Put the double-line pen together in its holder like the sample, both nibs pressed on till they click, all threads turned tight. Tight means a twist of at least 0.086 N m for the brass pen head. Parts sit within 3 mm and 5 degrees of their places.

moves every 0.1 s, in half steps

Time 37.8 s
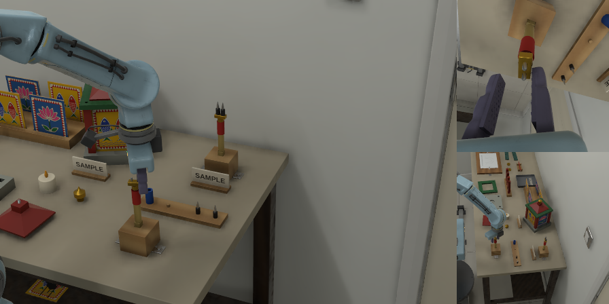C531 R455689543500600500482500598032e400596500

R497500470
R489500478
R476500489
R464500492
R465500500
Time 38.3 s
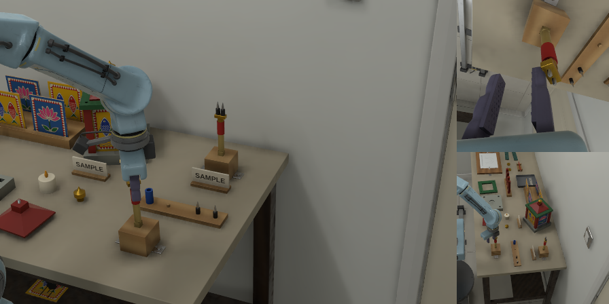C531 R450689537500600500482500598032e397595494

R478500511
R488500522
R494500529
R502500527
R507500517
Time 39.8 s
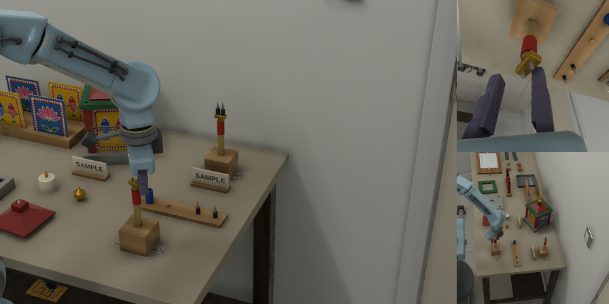C531 R455690542500600500482500598032e400596500

R498500471
R488500481
R476500489
R464500492
R465500500
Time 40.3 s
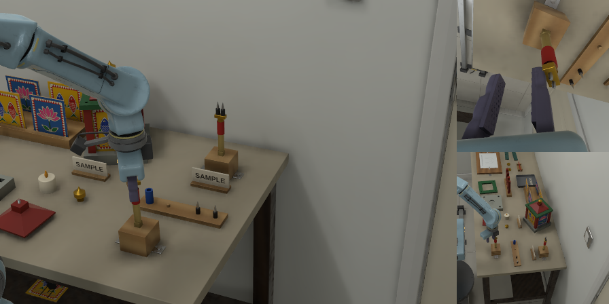C531 R449690537500600500482500598032e397595494

R478500511
R488500522
R494500529
R502500527
R510500518
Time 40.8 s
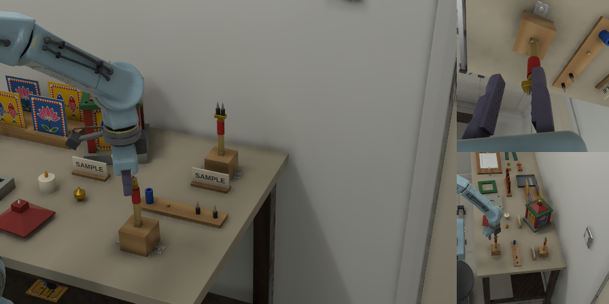C531 R447690543500600499482501598032e397595496

R524500511
R536502508
R535502498
R522500489
R513498479
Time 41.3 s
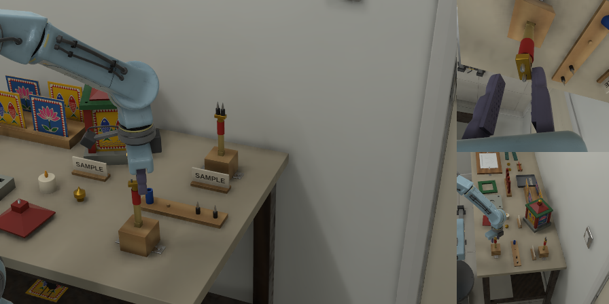C531 R454690543500600500482500598032e400597500

R506500473
R498500471
R487500479
R475500487500500500500
R464500492
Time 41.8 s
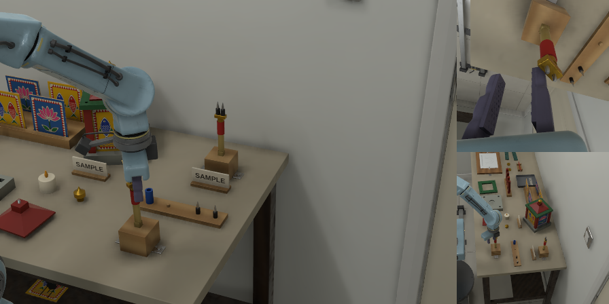C531 R452690537500600500482500598032e398595496

R467500502
R478500511
R489500520
R492500528
R502500527
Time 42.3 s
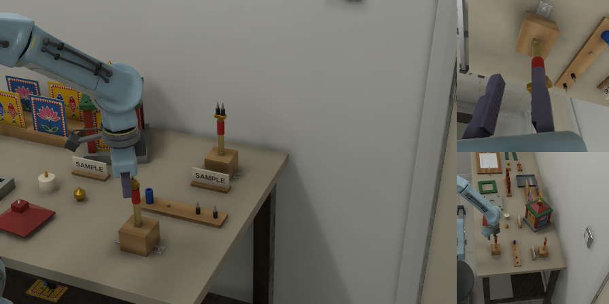C531 R447690542500600500482500598032e397595495

R510500518
R517500509
R520502504
hold
hold
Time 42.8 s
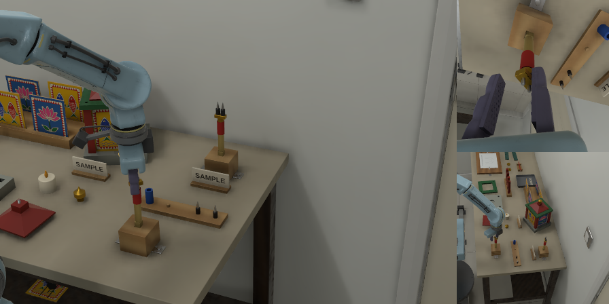C531 R450690544500600500482500598032e398596499

R501500498
R501500498500500500475
hold
R502500499
hold
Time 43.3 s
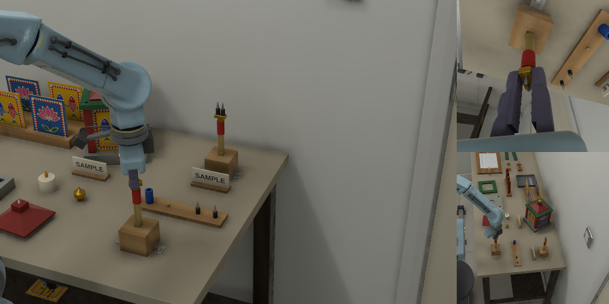C531 R450690544500600500482500598012e398596498

hold
hold
R502500501500516500500
R502500501499544498500
R502500501499560498500
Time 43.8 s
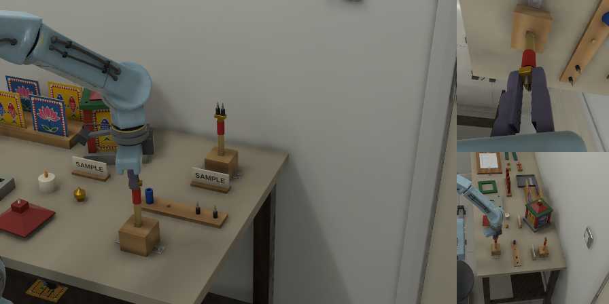C531 R451690544500600500502500600011e398596499

R504500499500562500500
R504500499500558500500
R504500499500558500500
R504500499500546500500
R504500499500524500500
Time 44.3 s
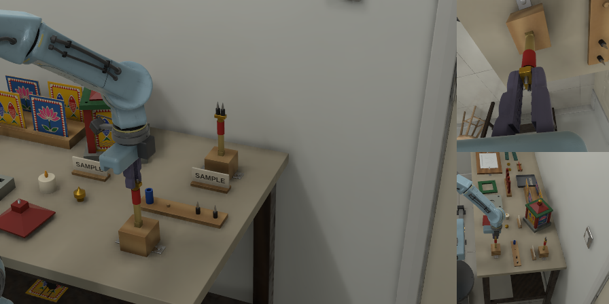C531 R451690544500600500546500589011e398596500

hold
hold
R502500499500502500512
hold
hold
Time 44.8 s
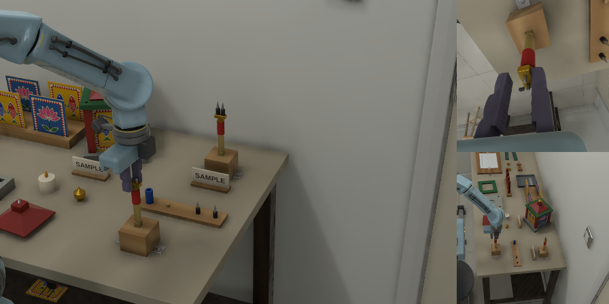C531 R451690543500600500548500588023e398596500

hold
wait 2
R503498503
R504492505
R504476505
R501462502500494500500
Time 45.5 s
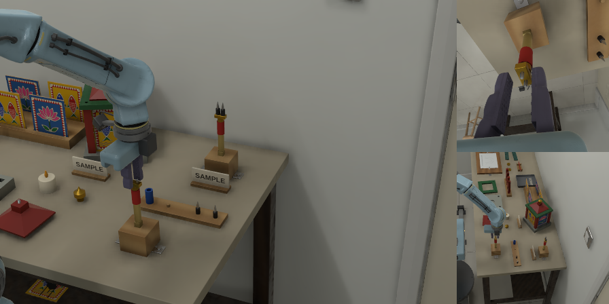C531 R452689544500600500548500588023e398596499

R501472502500458500500
R501490502500420500500
R501500502501402502500
R500500500501400502500
R500500500500400500500
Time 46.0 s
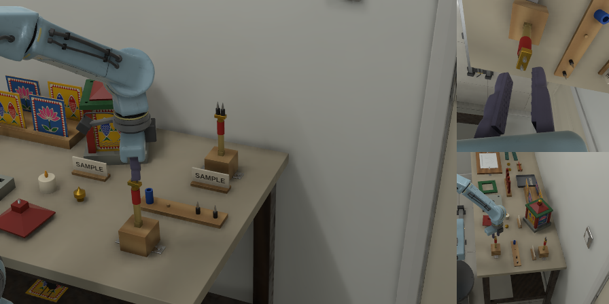C531 R452684545500600500482500598023e398596497

R500500500500398500500
R500500500500398500500
R500500500500400500500
R500500500500400500500
R500500500500400500500
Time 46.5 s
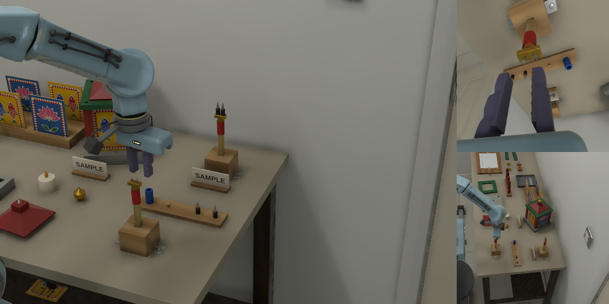C531 R452684545500600500410500544023e399596496

R500500500500398500500
R499500498500400500500
R500500500500398500500
R500500500500398500500
R500500500500400500500
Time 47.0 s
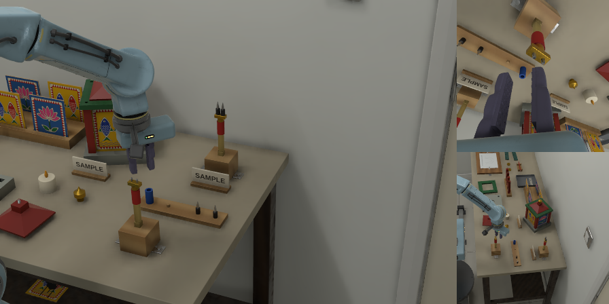C531 R452684545500600500408500460023e399595495

R510498505495420497500
R525492513486450490500
R542496523484470482500e508508539
R557504530485476479500
R566518536485476477500
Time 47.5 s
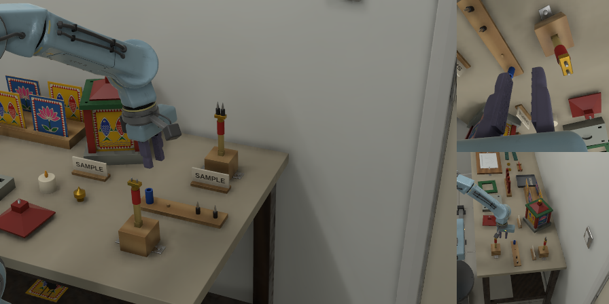C531 R460684549513599492445500416023e402597503

R569528535485476477497
R562540533487476477500
R557550529488476474500
R547560525490474474500
R539568519492474473500
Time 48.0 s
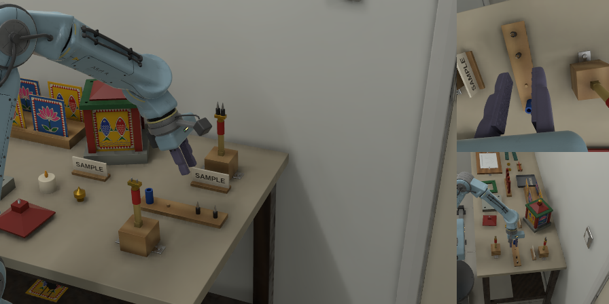C531 R476695558537592486466500406022e408604519

R529570514492476473500
R517566509494476475500
R508556506494474475500
R504542501496474474500
R501524502498482480500
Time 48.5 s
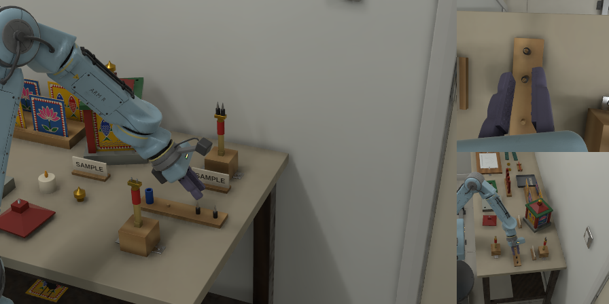C531 R481710561558581491486500401020e402612535

hold
R499500498499498498500
hold
R498500501
R498512507
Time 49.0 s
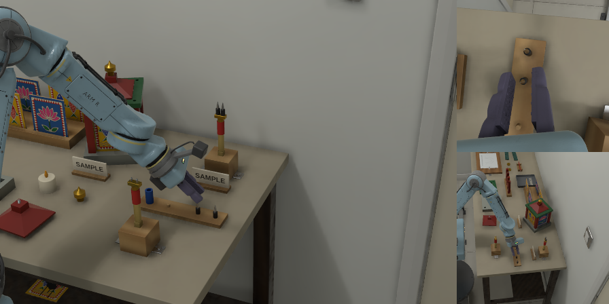C531 R481712561564577495492500400020e399614539

R498528515
R500538519
R499540511
R500534506
R499522504
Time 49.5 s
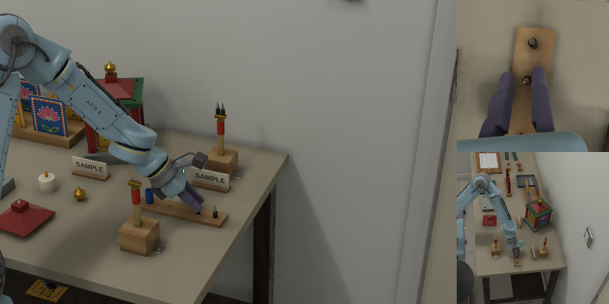C531 R481721564564577494492500400020e398621548

R501510502
hold
hold
R500500500500500500480
hold
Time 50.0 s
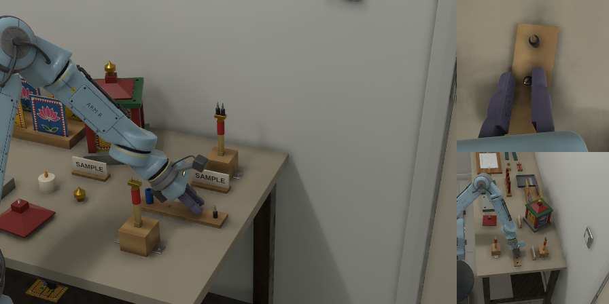C531 R481723564564577494492500400020e398622549

hold
hold
hold
hold
hold
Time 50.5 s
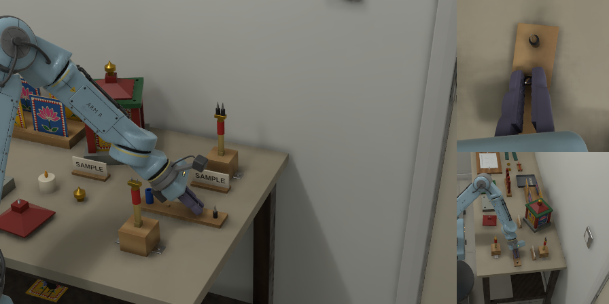C531 R481723564564577494492500400008e398622549

hold
R500486500
R500470500
R499442496500494500500
R494422495500490500500
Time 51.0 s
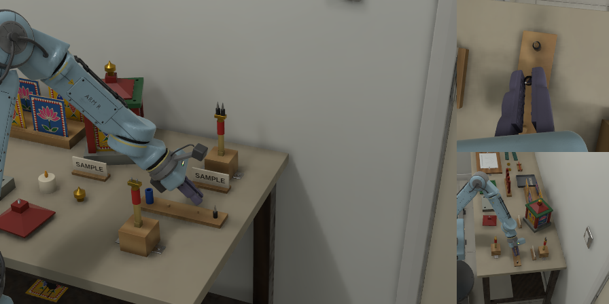C531 R481716564564577495494500400008e398617543

R484408490500488500500
R476408484500488500500
R465412475500488500500
R457418469501488502500
R447430462501488502500
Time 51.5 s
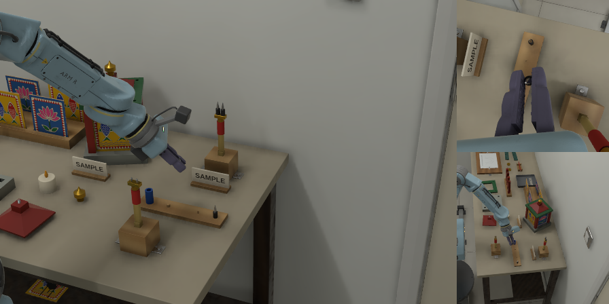C531 R472690558564577504506500400008e395600515

R438442456500488500500
R431454452498488501500
R426466449498488501500
R426480449500488500500
R431494452500488500500
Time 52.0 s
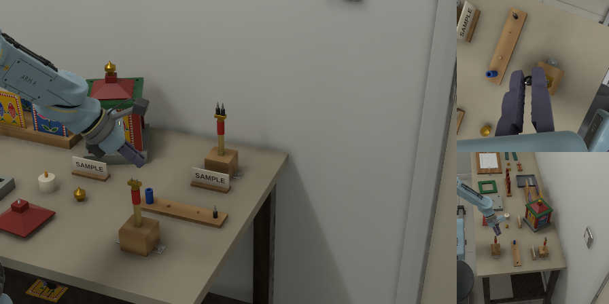C531 R453680544563577512519500402008e392593481

R445508465499488502500
R463514476501488502500
R482512489500492500500
hold
hold
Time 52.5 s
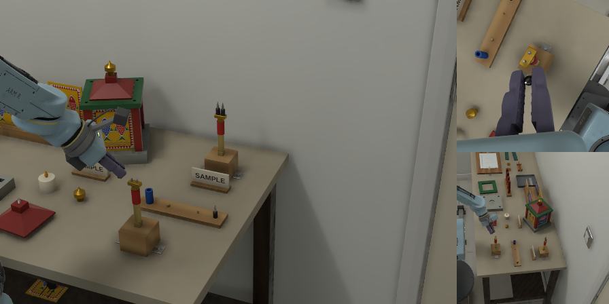C531 R447682539562577516525500403008e392594470

hold
R524504503
R544508507
R540508507
R520506504500500500500
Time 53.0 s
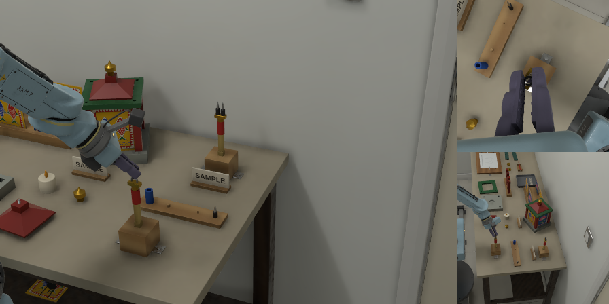C531 R453683540562577516525500403008e392593475

R509508501
R502510501
R500512500
R500512500
R500510500
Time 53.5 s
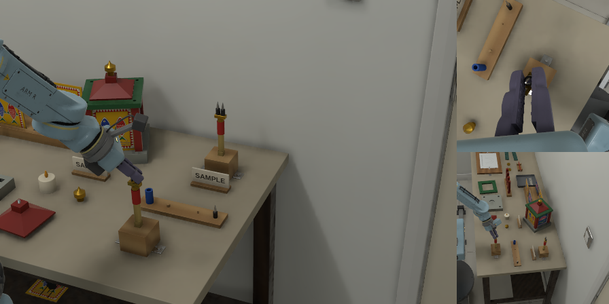C531 R454686541562577516525500403008e392593479

hold
hold
R501508502
R502512501
R502514499
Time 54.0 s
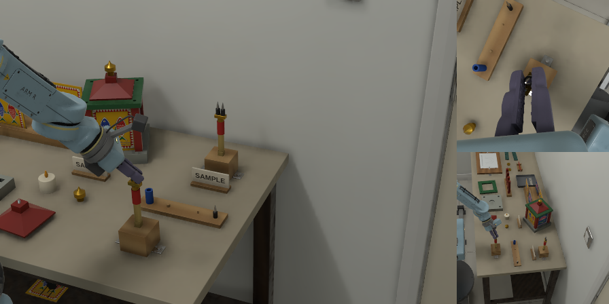C531 R454686541562576516525500403008e392593480

hold
hold
hold
R500502500
R498494501
hold
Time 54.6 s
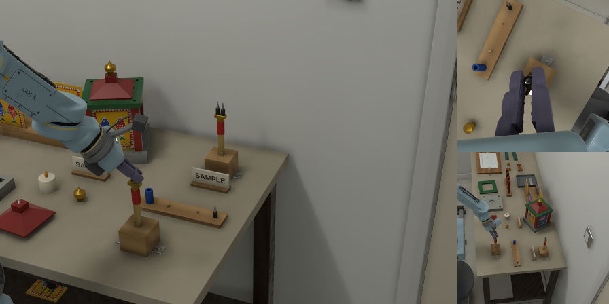C531 R454686541562577516525500403008e392594479

hold
R500498500
hold
hold
R500504500
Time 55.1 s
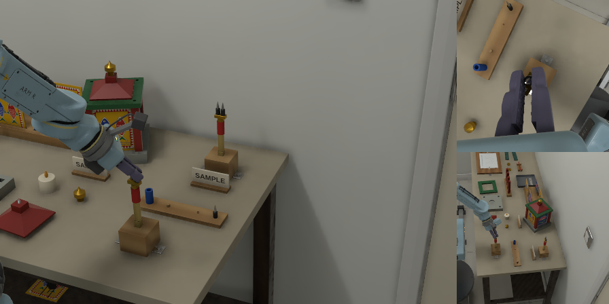C531 R454685541562577516525500403008e392593478

R500508500498500501511
hold
R500502500500500500500
hold
hold
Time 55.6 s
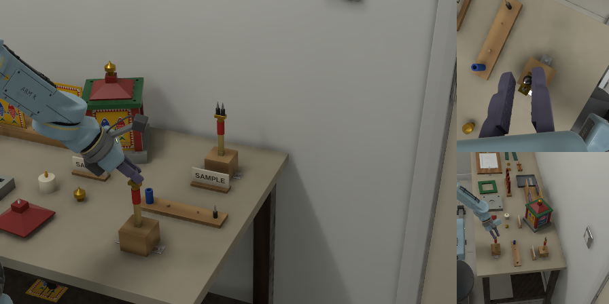C531 R454686541562577516525499403020e392593480

hold
R499498498
R501494496
R509480501500504500500
R524466511500506500500
R549472525500508500500
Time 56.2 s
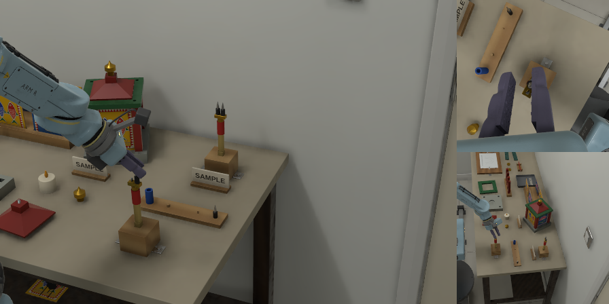C531 R456682541562577514523499403020e392593478

R573490534500508500500
R586510541499508498500
R585526537501508498500
R578544535502506499500e521528623
R571558533500506500500
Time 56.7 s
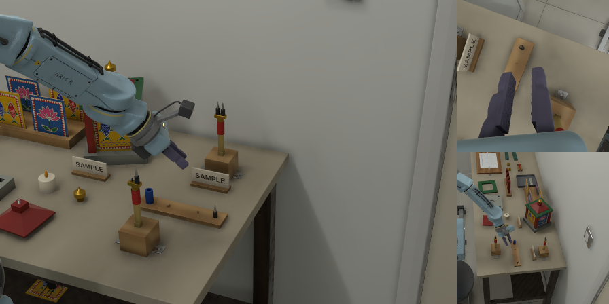C531 R477686552563577510516500401020e395597506

R558570526499508498500
R546580519501508498500
R531582513502506499500
R519580509500506500500
R509564503500508500500
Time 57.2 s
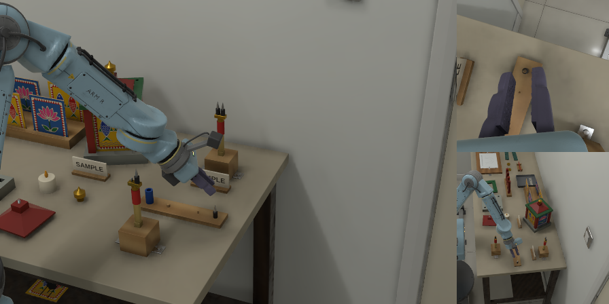C531 R488705557564577506510500400020e401611535

R501546502501506498500
R500524500501504498500
R501508502500502500500
R501500498
hold
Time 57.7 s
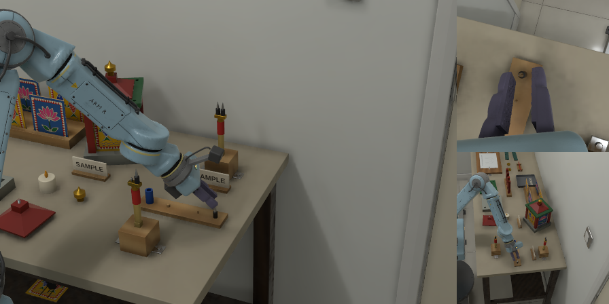C531 R489713557565576503505500400020e399617543

hold
hold
R499514511
R498530520
R497540518
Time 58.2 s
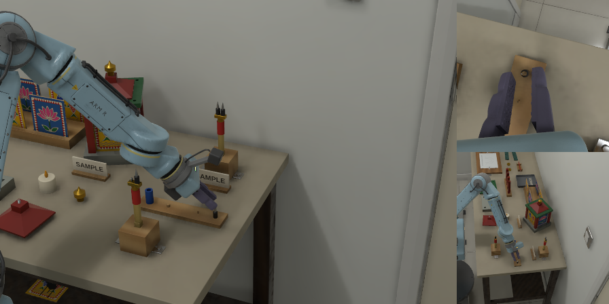C531 R488715559565576504505500400020e399620547

R499538509
R501528504
R501516504
R499506502
hold
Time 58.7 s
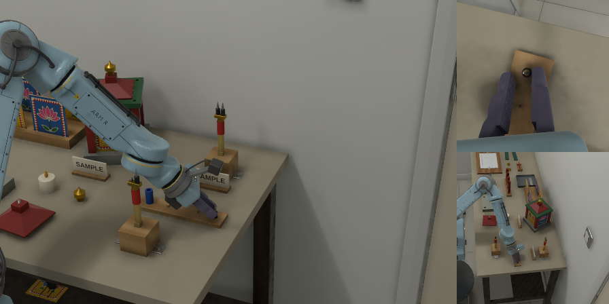C531 R488723561565576503505500400020e398626553

hold
R500500500500500500480
hold
hold
hold
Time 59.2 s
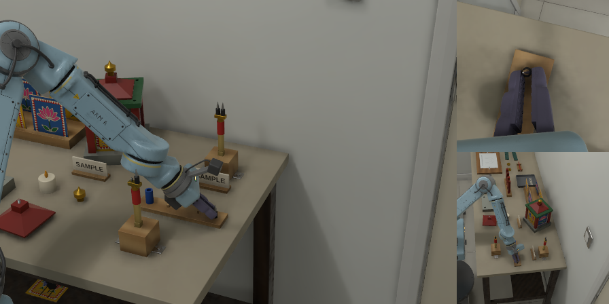C531 R488723561565576503505500400009e398627553

hold
hold
hold
hold
R500488500
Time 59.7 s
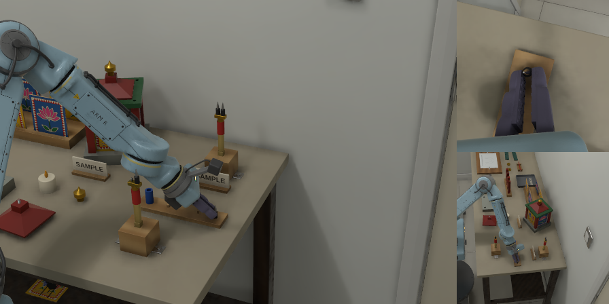C531 R488723561565576503505500400008e398626553

R500470500
R498444499500502500500
R495422497500504500500
R486410494500504500500
R478406490500506500500
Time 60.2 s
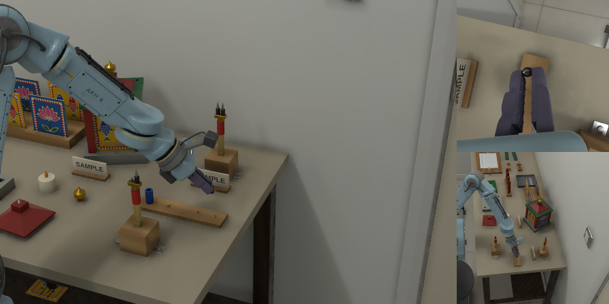C531 R486704560565576502503500400008e399611535

R467410487500506500500
R455416484501506502500
R444424480
R435432474500506500500
R427444472
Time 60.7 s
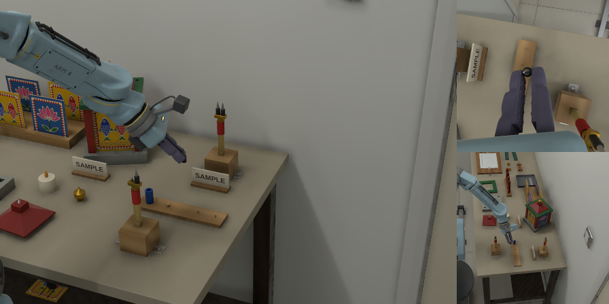C531 R472683554565576499498501400008e393598509

R420458470498506501500
R415470468498506501500
R412484466500506500500
R415500468500506500500
R422512472500506500500
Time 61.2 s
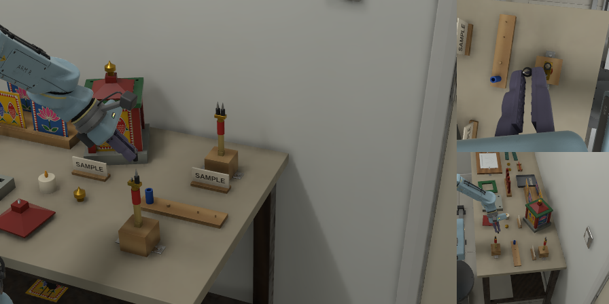C531 R451677545565576497494501400008e391593485

R444524482498506501500
R467530489498506501500
R486522496
R495508497
hold
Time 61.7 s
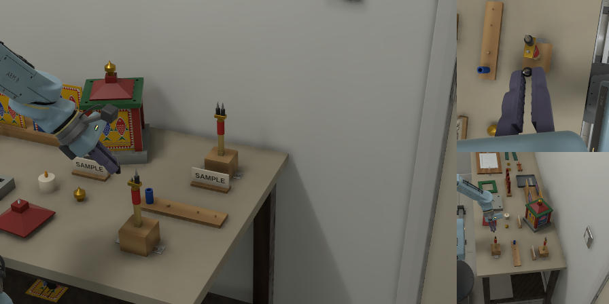C531 R443682542564576494491500400008e391593484

hold
R518504499
R536508495
R532510496502500499500
R518508499
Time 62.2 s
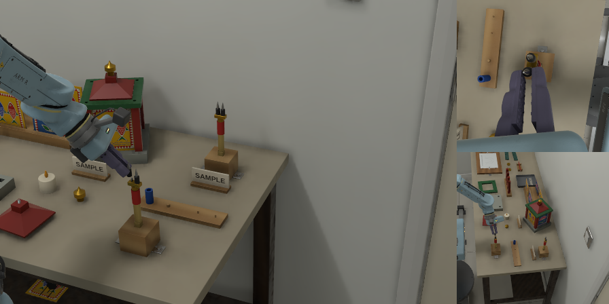C531 R448683541564576494490500400008e391593486

R506508500
R502510499
R500512500
R500512500
R500508500
